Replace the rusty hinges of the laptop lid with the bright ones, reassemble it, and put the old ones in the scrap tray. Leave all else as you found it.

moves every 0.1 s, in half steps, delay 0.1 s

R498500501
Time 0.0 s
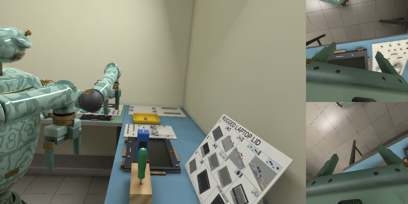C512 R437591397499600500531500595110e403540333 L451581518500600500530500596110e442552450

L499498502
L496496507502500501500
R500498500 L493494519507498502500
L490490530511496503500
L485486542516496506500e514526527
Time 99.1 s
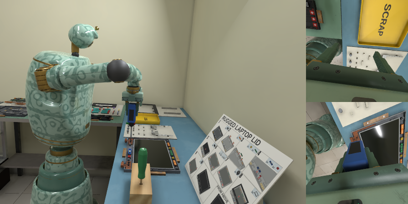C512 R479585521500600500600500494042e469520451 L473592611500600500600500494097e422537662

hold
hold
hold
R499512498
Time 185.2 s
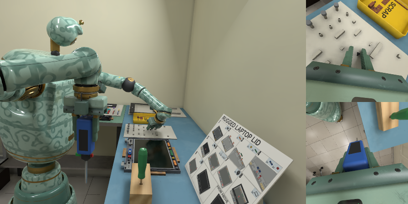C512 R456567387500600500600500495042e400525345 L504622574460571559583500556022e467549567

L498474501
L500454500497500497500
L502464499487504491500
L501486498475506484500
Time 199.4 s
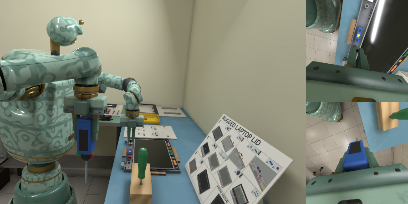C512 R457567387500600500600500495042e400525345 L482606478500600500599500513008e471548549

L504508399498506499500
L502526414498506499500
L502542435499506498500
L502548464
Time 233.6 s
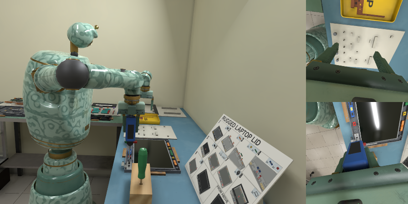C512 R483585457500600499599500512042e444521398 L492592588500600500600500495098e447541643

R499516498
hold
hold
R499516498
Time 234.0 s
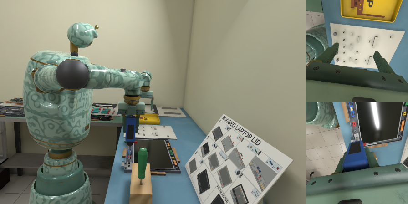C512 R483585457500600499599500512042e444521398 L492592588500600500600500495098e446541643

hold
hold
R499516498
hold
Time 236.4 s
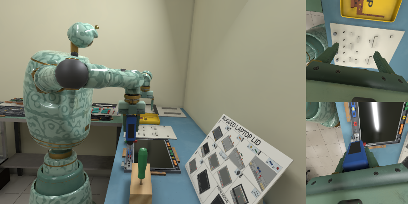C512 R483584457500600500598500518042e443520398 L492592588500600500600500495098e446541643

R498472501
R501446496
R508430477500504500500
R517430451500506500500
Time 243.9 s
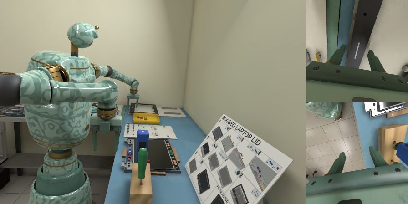C512 R463592424500600500600500506066e406532381 L464618699499600500600501508063e413538656

L500498500500500500460
L500500500500500500460
L499500498500500500490
L499500498500500500490
L500500500500502500490
hold
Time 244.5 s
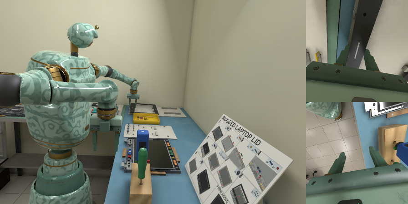C512 R463592424500600500600500506066e406532381 L464618699499600500600501508041e413537656

hold
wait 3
L500482500
L499466498
L499452490499500498500
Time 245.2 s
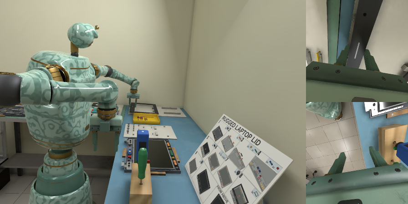C512 R464592424500600500600500506066e406532381 L464616699499600500600501507041e412537656

L500448477
L501456446
L502470414e447484503
L503484395
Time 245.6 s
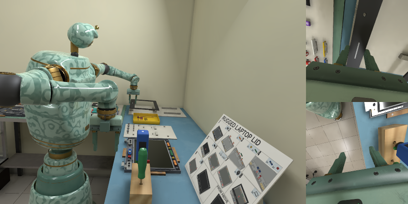C512 R463592424500600500600500506066e406532381 L464607691499600501600501507041e406533657

L504494391
L502498391
L504498391
L504498391
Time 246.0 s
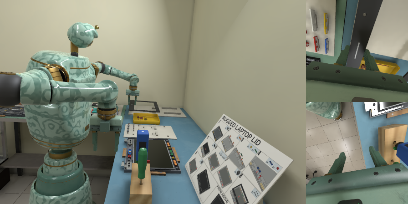C512 R463592424500600500600500506066e406532381 L465605668499600501600501507041e397531657

L503500389
L504500391
L504500391499500498500
L504498391
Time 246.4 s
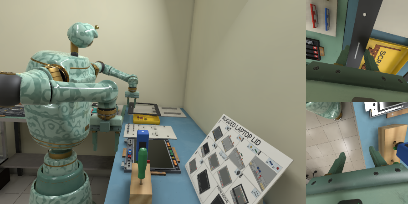C512 R463592424500600500600500506066e406532381 L466605645499600501600501508041e398530657

L504498391
L504498391
L504498391
L502498391
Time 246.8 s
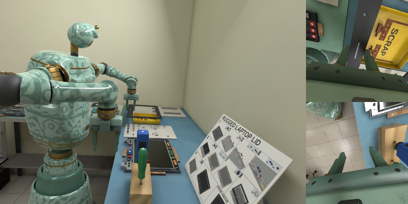C512 R463592424500600500600500506066e406532381 L467605622500600501600500508041e405533657

L502498391
L504498391e583524485
L505498393
L505498393
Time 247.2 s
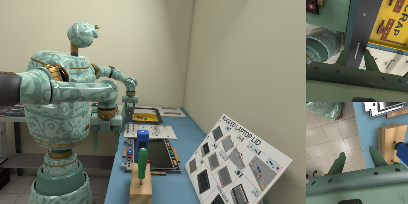C512 R463592424500600500600500506066e406531381 L467605599499600501600501508041e421538655

L502500391498500499500
L502498391
L502496391
L502498391e597522424
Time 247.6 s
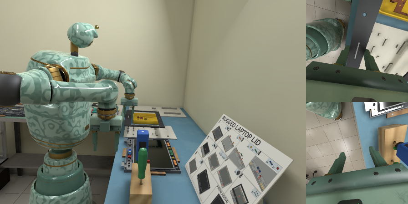C512 R463592424500600500600500506066e406531381 L468605576499600500600501508041e442544645

L505498393
L503498393
L502496391
L502498391
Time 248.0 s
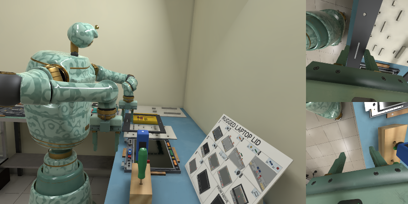C512 R464592424500600500600500506066e406531381 L469605553499600500600501508041e462549627

L503498393
L503498393
L505496393
L502496391
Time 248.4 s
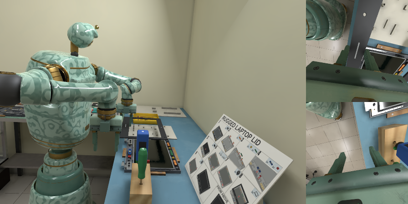C512 R463592424500600500600500506066e406531381 L469605530499600501600501508041e474553604

L502498391
L503500393
L504504397
L505518407
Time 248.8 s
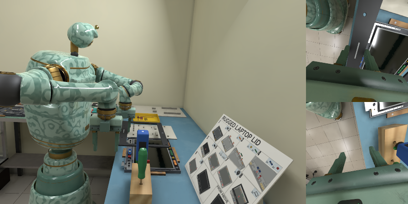C512 R463592424500600500600500506066e406531381 L470605507499600501600501508041e478554581

L505532422
L503542453
L502542485
L502528501
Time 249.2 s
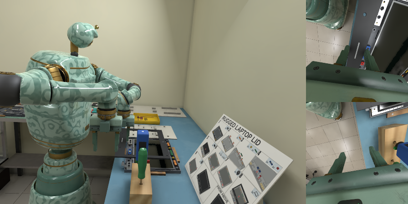C512 R463593424500600500600500507066e406531381 L470612493499600500600501508041e476557565

L501510504499500498500
hold
hold
hold
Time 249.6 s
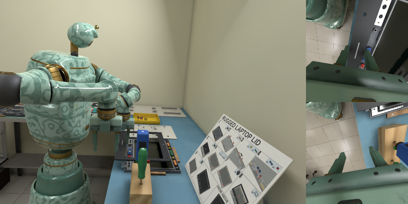C512 R463592424500600500600500506066e406531381 L470614493499600500600501508041e475559565

L500498500499500498500
L507502496
L523506491499500496500
L534510486
L537510485501498496500
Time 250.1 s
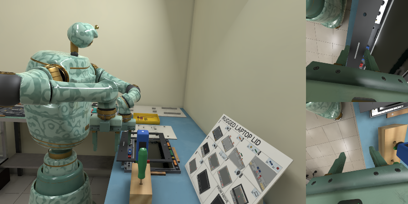C512 R463592424500600500600500506066e406531381 L474615492501600499600499508041e475559564

L537510485
L534508486498500494500
L526510488
L511512495
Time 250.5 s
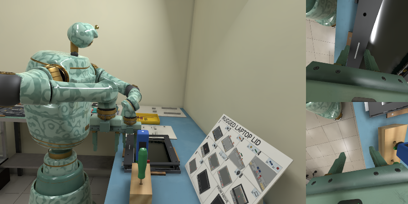C512 R463593424500600500600500506066e406531381 L481618488503600499600497508041e474559561

L500510500500500500500
L496506499499500504500
L496502499500500506500
L498500501499500504500
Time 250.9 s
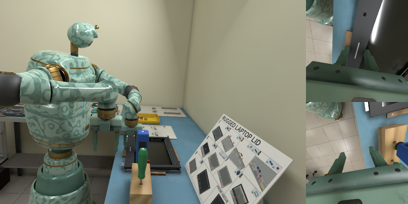C512 R463592424500600500600500507066e406531381 L482620488501600499600500508041e473560560

L500500500
L499500498
L498500494501498502500
L498498494
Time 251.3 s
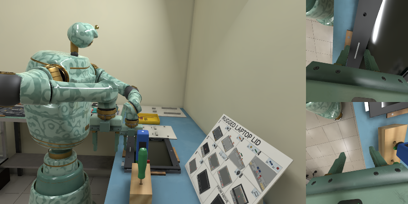C512 R463592424500600500600500506066e406531381 L481620487499600499600501508041e473561560

L499500498500500500500
L501502502498502501500
L501504504
hold
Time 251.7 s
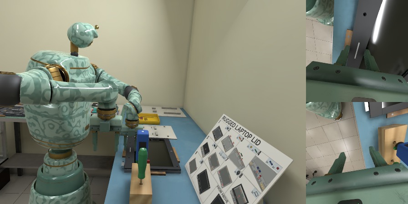C512 R463592424500600500600500507066e406531381 L482621487499600499600502509041e473561559

hold
hold
L498498501
L498498501501500504513
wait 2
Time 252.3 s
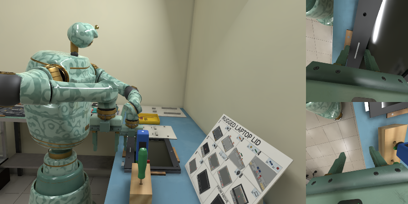C512 R463592424500600500600500506066e406531381 L482621487498600499600502508054e473561559

L500498500498500501500
R500494500 L501494502
R500468500 L501470504
R498440501 L505446511
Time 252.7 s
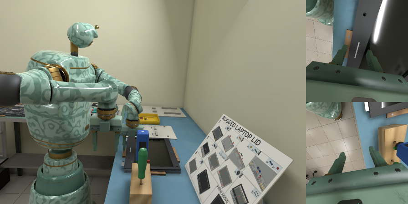C512 R464592424500600500600500507066e406531381 L482620487497600498600503509054e473561559

R498420501 L517440537
R498416501 L531448564502500499500
R501428502 L543468583
R499448502 L547486591
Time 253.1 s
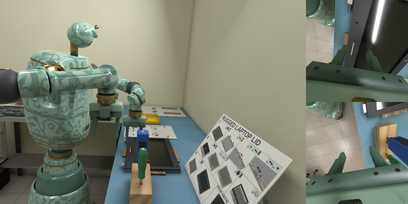C512 R463577424500600500600500506066e406529381 L485609495498600499600502509054e477554567

R498472501 L548496594501500498500
L548496594
R500498500 L548498594
L548498594
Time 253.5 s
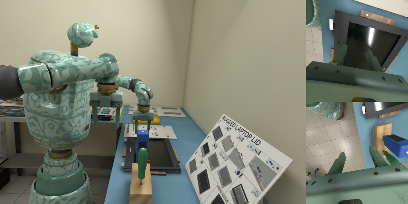C512 R463570424500600500600500506066e407527381 L496607514499600499600501508054e478551585

L548498594502500499500
L546498589
L538500574
L528500554
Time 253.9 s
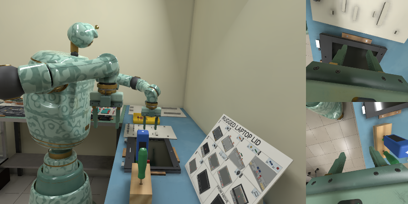C512 R464570424500600500600500507066e407527381 L506607534500600499600501509054e476549600

L515498529
L505498511
hold
hold
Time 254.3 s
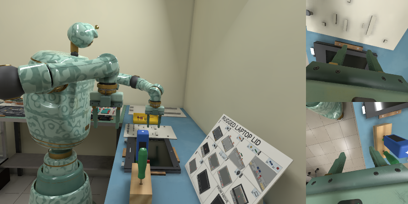C512 R464570424500600500600500507066e407527381 L510607542500600500600501509054e475548604

hold
B501496502
B502488505
R499500498 B503479508
B504471511
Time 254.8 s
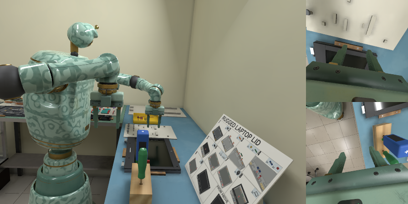C512 R464570423500600500600500507066e408527379 L510607541500600500600500509054e474548603

B506463514
B507456516
L499500498 B509451519
B510446521
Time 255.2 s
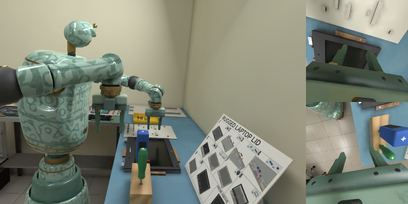C512 R470570411500600500599500511066e415527365 L511607531500600500599500513054e473548591

B510442522
B510439523
B511438524
B511438524
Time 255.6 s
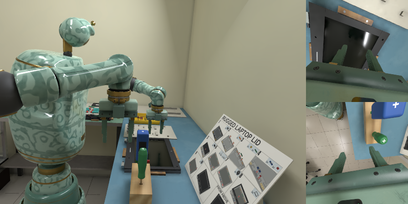C512 R480570392500600500598500518066e428527343 L513607514500600500598500520054e471548573

B510439523
B510441523
B510444522
B509449519
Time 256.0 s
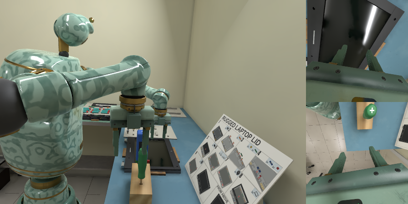C512 R492570373500600500597500524066e444527321 L516607497500600500596500526054e470548553

B507455517
B506462515
B505469512
B504477508
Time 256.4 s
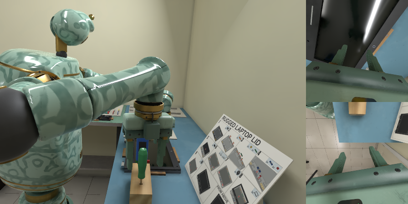C512 R502570359500600500596500530066e457527305 L520607485500600500595500532054e471548538

B502486505
hold
hold
hold
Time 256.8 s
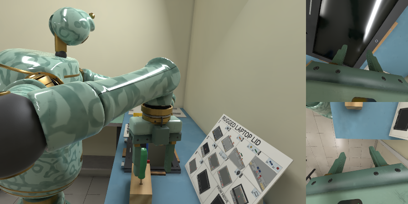C512 R506570355500600500595500531066e461527299 L521607480500600500594500533054e471548533

hold
hold
hold
hold
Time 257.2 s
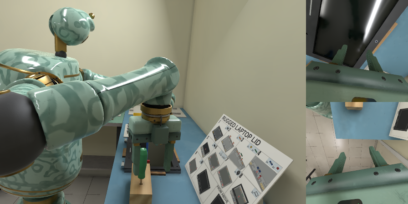C512 R505570355500600500595500531066e461527299 L521607481500600500594500533054e471548533

L482498532500500500472
L464498564
L452496587
L449496592
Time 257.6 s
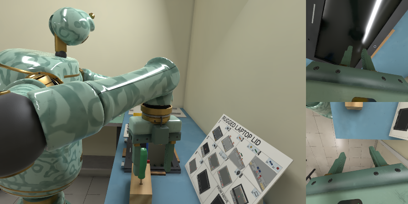C512 R506570355500600500595500531066e461527299 L518607487500600500594500533026e467548539

L447498592
L448498594
L448496594
L448496594
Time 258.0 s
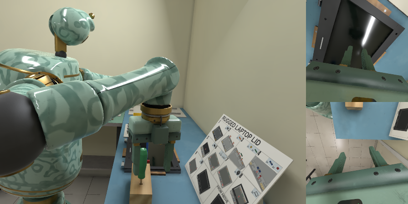C512 R505570355500600500595500531066e461527299 L507606507500600500594500533026e452546553

L447496592
L447496592
L448496594
L448498594
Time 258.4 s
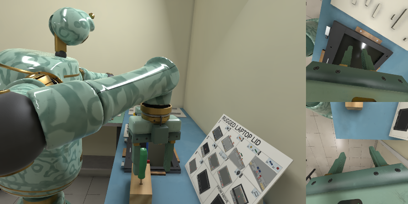C512 R505570355500600500595500531066e461527299 L496606527500600500594500533026e434543563

L448498594
L448496594
L448496594
L447498592
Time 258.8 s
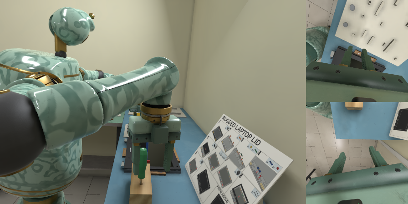C512 R505570355500600500595500531066e461527299 L485605547500600500594500533026e416540567

L447500592
L449504592
L455516582
L461530567
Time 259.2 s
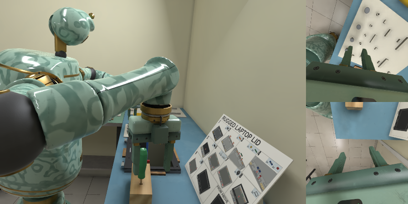C512 R505570355500600500595500531066e461527299 L474605567500600500594500533026e403537568

L476540540
L492542515
L500526500
L499508498
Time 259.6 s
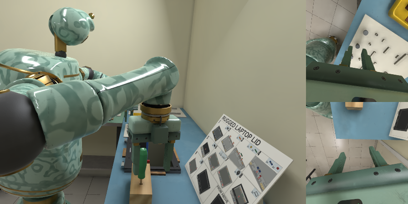C512 R505570355500600500595500531066e461527299 L469613576500600500594500533026e400537568

hold
hold
L502512501
L504524501
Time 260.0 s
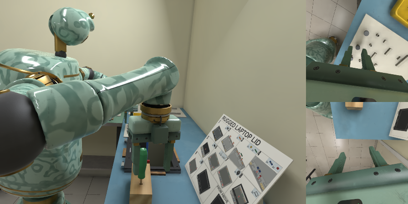C512 R505570355500600500595500531066e461527299 L469614576500600500594500533026e400537568

L504526499
L500522500
L498512501
hold
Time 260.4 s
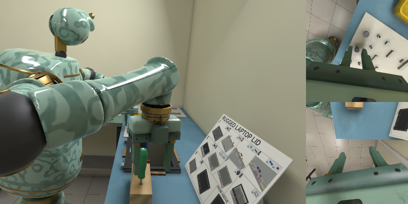C512 R505570355500600500595500531066e461527299 L469619576500600500594500533026e403538568

hold
L500498500500500500474
hold
hold
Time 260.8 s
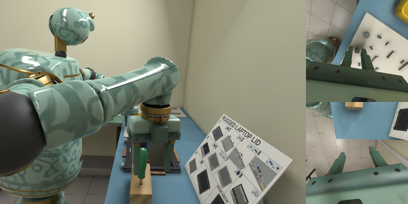C512 R505570355500600500595500531066e461527299 L469620576500600500594500533013e403538568

hold
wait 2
L500486500
L499468498
L502450491
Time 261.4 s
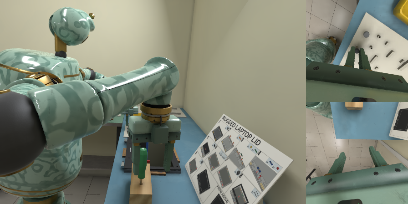C512 R505570355500600500595500531066e461527299 L469618576500600500594500533013e402538568

L504442476
L507446446
L511456416
L513474399
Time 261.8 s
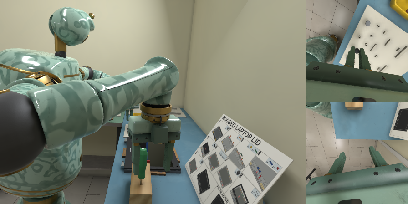C512 R505570355500600500595500531066e461527299 L470607568500600501594499533013e400536568

L515490394
L517498391
L517498391e548510501
L514498390e558510498
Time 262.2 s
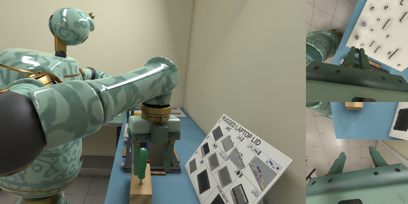C512 R505570355500600500595500531066e461527299 L474604546500600501594500533013e405538568

L514498390e563510496
L515500392
L515504394
L512518403
